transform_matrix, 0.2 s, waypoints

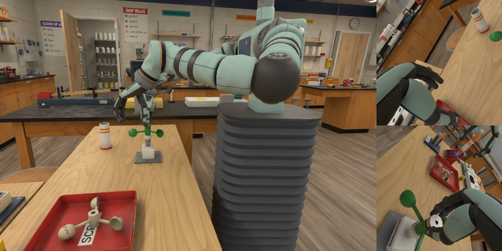R 471 64 157, 0 -1 -100, 20 98 -1, 17, tips 12 24 104, 21 52 106, 5 56 105. L 472 306 237, 0 0 -100, -97 24 0, 55, tips 13 -5 104, 20 -73 106, 5 -73 105. Base. Camera 313 924 402, -1 -96 -28, -100 0 2
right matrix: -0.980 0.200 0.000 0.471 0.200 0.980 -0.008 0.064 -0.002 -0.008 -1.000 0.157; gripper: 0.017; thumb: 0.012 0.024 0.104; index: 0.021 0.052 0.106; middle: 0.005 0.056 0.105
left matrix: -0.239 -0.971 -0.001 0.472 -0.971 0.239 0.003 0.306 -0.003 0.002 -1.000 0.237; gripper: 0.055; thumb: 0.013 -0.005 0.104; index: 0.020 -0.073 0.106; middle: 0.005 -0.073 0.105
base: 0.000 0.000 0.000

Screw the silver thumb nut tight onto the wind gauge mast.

right matrix: -0.646 0.763 0.000 0.471 0.763 0.646 -0.010 0.065 -0.007 -0.007 -1.000 0.156; gripper: 0.002; thumb: 0.016 0.054 0.091; index: 0.018 0.036 0.100; middle: 0.005 0.041 0.099
left matrix: -0.234 -0.972 0.005 0.472 -0.972 0.234 -0.002 0.306 0.001 -0.005 -1.000 0.237; gripper: 0.056; index: 0.020 -0.073 0.105
